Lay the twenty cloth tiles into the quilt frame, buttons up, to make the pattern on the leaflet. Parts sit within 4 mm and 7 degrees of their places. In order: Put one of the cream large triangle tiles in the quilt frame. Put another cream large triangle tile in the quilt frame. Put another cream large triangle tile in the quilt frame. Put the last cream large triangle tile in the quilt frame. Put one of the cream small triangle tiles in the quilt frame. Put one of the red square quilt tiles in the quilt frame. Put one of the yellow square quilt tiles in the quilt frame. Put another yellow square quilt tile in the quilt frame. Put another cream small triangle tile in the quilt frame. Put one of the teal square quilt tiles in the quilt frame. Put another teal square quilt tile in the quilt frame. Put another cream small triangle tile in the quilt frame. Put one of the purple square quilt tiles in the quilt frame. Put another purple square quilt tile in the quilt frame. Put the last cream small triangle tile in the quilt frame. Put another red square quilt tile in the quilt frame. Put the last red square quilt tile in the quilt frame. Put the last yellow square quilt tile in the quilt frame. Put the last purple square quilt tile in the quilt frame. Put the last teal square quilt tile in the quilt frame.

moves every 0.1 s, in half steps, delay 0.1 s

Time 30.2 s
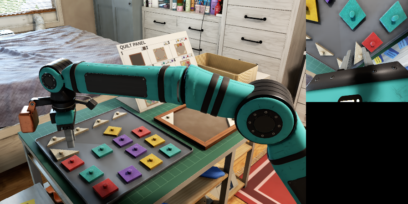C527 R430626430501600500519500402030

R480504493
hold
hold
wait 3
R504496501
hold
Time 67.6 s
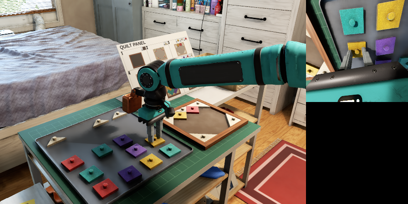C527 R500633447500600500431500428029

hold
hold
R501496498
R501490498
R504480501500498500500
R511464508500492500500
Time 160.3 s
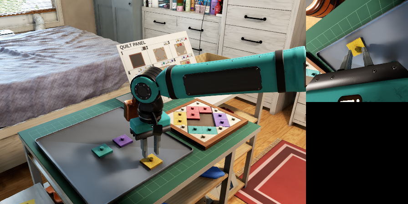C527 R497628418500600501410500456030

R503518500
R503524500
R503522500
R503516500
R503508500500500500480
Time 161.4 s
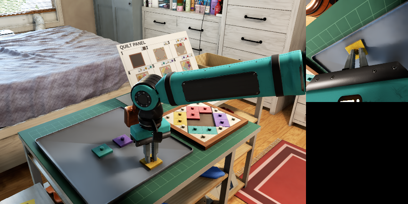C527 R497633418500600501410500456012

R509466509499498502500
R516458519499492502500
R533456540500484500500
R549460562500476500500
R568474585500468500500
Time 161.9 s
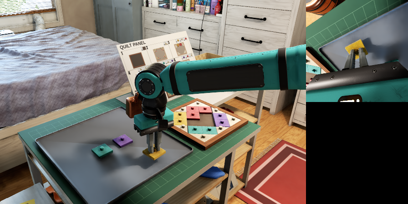C527 R500625423500600500413500450012

R578486597500462500500
R584494603500458500500
R584496606501458498500
R583498608501458498500
R583500608503458500500
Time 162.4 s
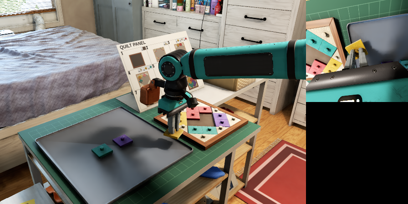C527 R518623446500600500433499426012

R583504605502458501500
R582508602500460500500
R573512591501466498500
R559514576501472498500
R539512549503480500500
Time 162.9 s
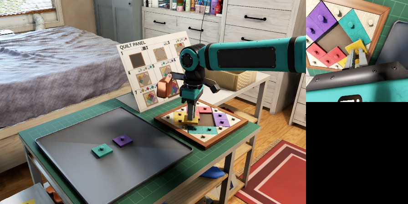C527 R536625470500600499459499409012

R522510528503488500500
hold
hold
R501498498
hold
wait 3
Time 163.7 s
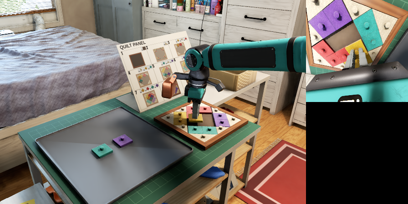C527 R539627475500600500466500406012

R500498497
hold
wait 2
R501506498
R501514498500498500500
R501520498
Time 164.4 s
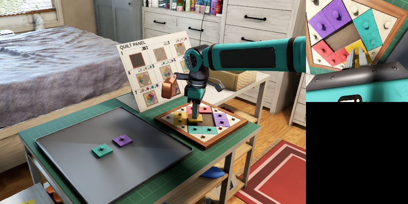C527 R539627475500600500466500406012

R501520498
R501516498
R501512498
R497504498
R494500498
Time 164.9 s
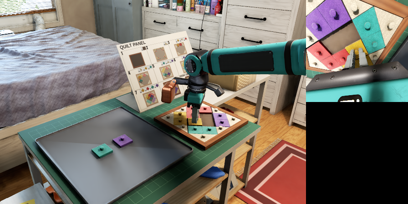C527 R539632475500600500467500406012

R493498500
hold
hold
hold
R501498498500500500517
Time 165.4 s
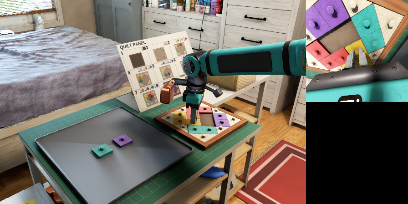C527 R538632475500600500467500406012

hold
hold
hold
R501494498
R501486498
R497476498
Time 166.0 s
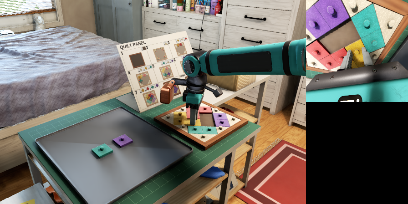C527 R538632475500600500467500406029

R487464494
R467460484
R441462473
R415472462
R390484454
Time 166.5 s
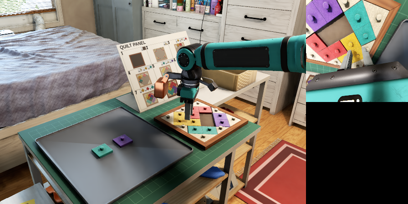C527 R530625471500600500467500406029

R379494449
R376498447
R376498447499500502500
R374498445
R376500447
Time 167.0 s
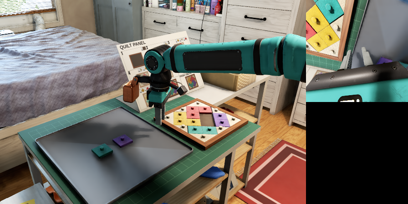C527 R502624460501600500467501406029

R376504447
R385510451
R401516457
R429514469
R459510481
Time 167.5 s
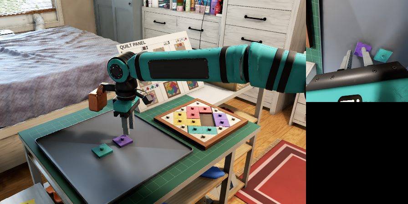C527 R476626448501600500467500406029

R481506492
hold
hold
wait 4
R504496501
hold
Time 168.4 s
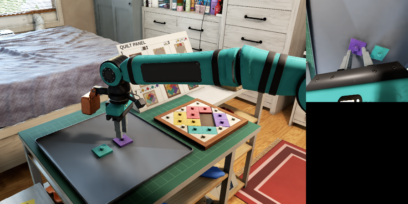C527 R471628447500600500467500406029

hold
hold
R503508500
R503518500
R503524500
R503522500
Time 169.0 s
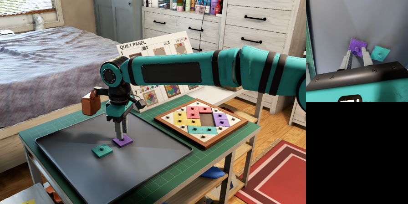C527 R472629447500600500467500406029

R503514500
R503506500500500500480
R503500500
hold
hold
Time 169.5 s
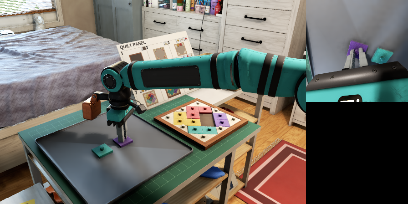C527 R472633447500600500467500406013

hold
R503490500
R504480501
R512466504502502501500
R525456510502506501500
R551454524500514500500
R579460537500522500500
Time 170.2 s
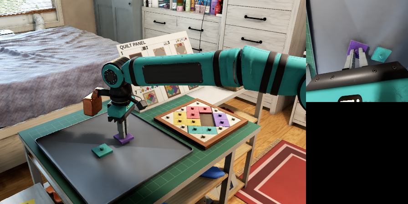C527 R473628448500600500466500406012

R607474549500528500500
R624484556500532500500
R631494561500534500500
R633498562500534500500
R633498562501534498500
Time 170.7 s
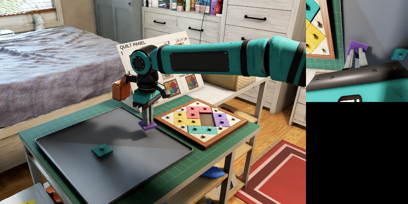C527 R497623459499600500446499416012

R635498562501536498500
R634498563501536498500
R634498563501536498500
R633502562501534498500
R629506560501534498500
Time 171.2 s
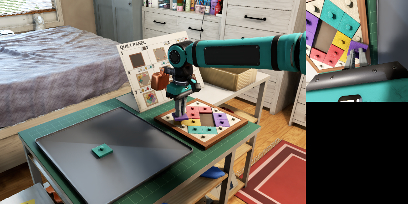C527 R527623474499600500424499435012

R615514552501530498500
R595516543501524498500
R562514530501516498500
R534510517
R514506505
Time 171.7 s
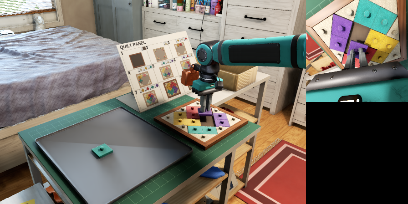C527 R551626485499600500412499453012

hold
hold
hold
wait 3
R498498499
hold
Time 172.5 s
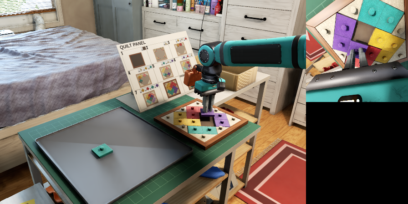C527 R553627486500600500411500454012

hold
hold
R501506498500502500500
R501514498
R501520498500502500500
R500520497
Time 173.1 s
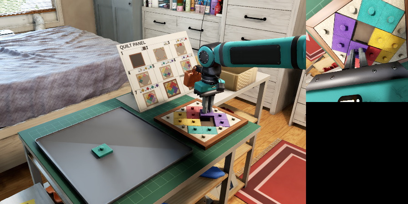C527 R553629486500600500411500455012

R500516497
R501510498
R502504504
R501500508
R501500508
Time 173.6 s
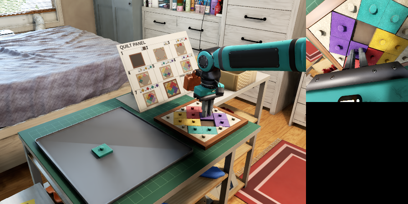C527 R553632486500600500411500455012

hold
hold
hold
R500498500500500500517
hold
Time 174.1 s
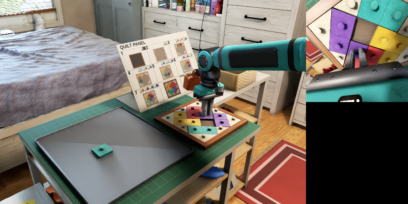C527 R553632487500600500411500455014

R501498498
hold
R501494498
R501486498
R496476495
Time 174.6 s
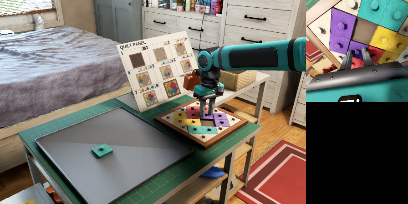C527 R553632488500600500411500455030

R487464491
R463460479
R435462464
R404472445
R382482431
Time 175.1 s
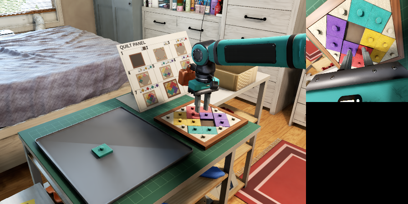C527 R545625483500600500411500455030

R369492425
R366498422
R365500421
R365498421
R363498423
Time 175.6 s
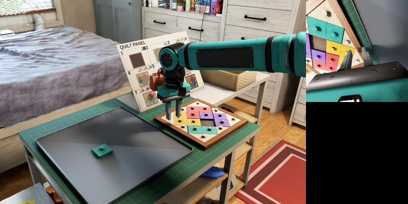C527 R514624466501600500411501455030

R363498423
R363500423
R365498421
R366502422
R367506425
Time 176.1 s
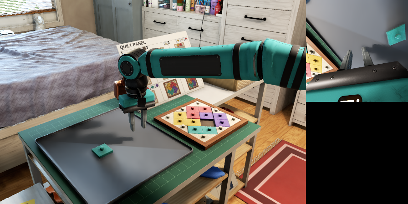C527 R482623448501600500411501455030

R376512429
R393516439
R422514455
R452512474
R479506488
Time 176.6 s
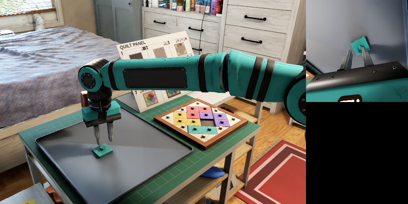C527 R458627434501600500411501455030

R495502497
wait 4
R504496501
hold
hold
hold
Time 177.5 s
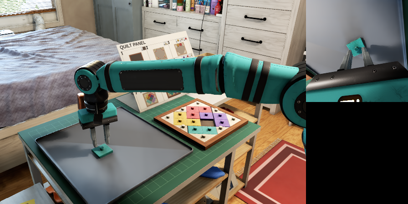C527 R456628433500600500411500455030

R503508500
R503518500
R503524500
R502522501
R502514501
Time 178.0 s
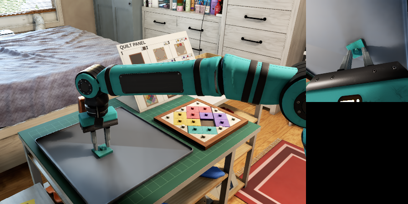C527 R456631433500600500411500455030

R503506500500500500480
R503500500
hold
R503498500
R503496500
R503490500
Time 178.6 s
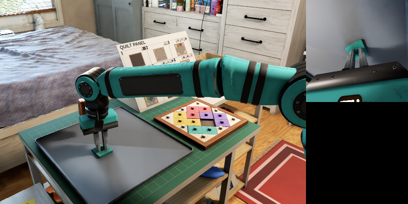C527 R456633433500600500411500455012

R504480501
R512466504500498500500
R526454508502496501500
R554452521502488501500
R582460533500482500500
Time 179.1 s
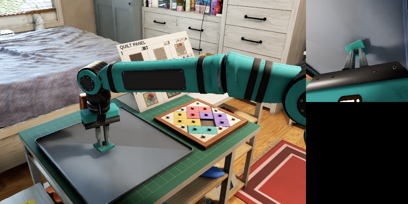C527 R459627434500600500411500454012

R610474546500474500500
R625486552500470500500
R636494554500468500500
R637496555500470500500
R637498555500470500500
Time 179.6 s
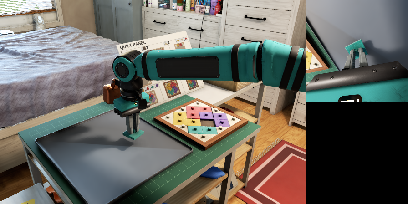C527 R485623445500600500424500435012

R637496555500468500500
R637496555501468498500
R638496558501468498500
R636498557501468498500
R636498557501468498500
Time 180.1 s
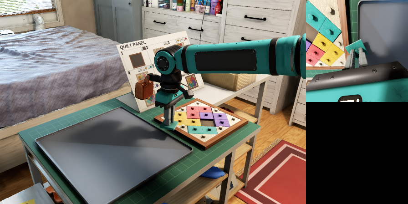C527 R516623459499600500443499418012

R636502554501470498500
R633506555501470498500
R619512547500474500500
R597516539500478500500
R563514525501486498500
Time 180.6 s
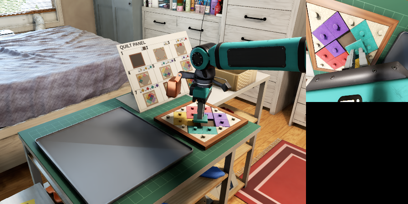C527 R546625471499600499463499407012

R536510515501492498500
hold
hold
hold
hold
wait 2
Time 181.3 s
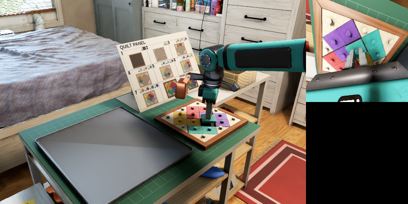C527 R552627474500600500468500405012

R500498497
hold
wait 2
R500506497500498500500
R500514497
R500520497
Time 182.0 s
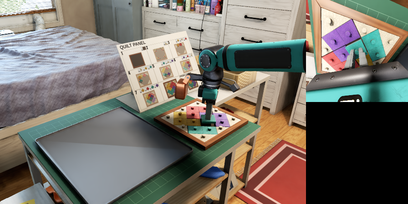C527 R552628474500600500469500405012

R500520500
R501516498
R501510498
R501504498
hold
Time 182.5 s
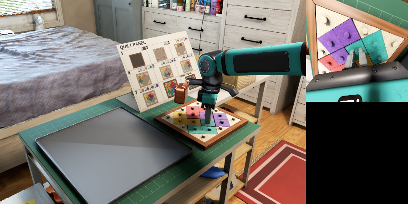C527 R551632474500600500469500405012

hold
R501498498
hold
hold
R501498498500500500517
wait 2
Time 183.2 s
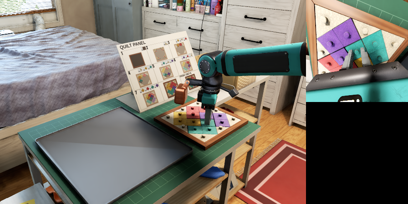C527 R551633474500600500469500405030

hold
R501490498
R501476498
R497450498
R487424494
R462402485502500501512
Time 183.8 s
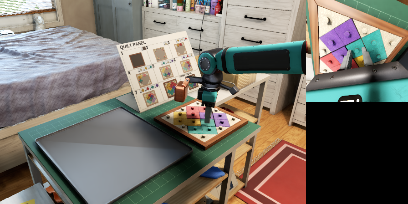C527 R551629474500600500469500405029

R430392475
R398398464500500500530
R372416456
R357440450498500499536
R352468446
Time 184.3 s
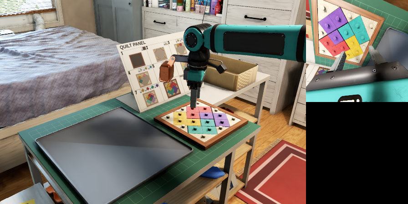C527 R534606468500600500469500405069

R352486446500500500520
R353496448
R364500453
R382502458
R414500469
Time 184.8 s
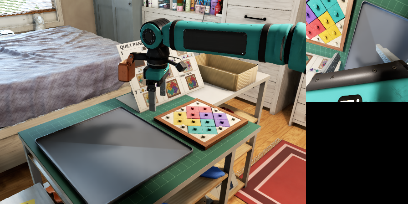C527 R500602456501600501469501405110

R448498480
R477498491
hold
hold
hold
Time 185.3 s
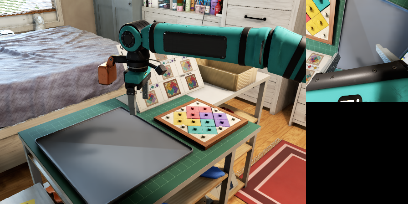C527 R487602452500600500469500405110

hold
hold
R504498501
hold
hold
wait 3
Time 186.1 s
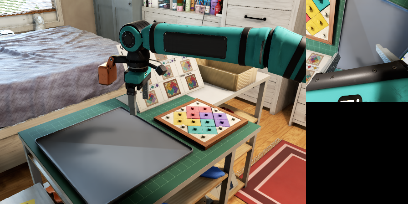C527 R488603452500600500469500405110

hold
hold
hold
hold
hold
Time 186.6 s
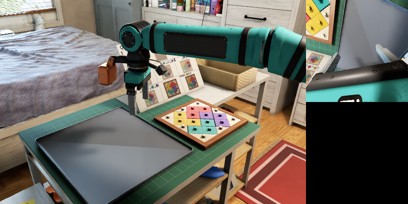C527 R488603452500600500469500405110

done
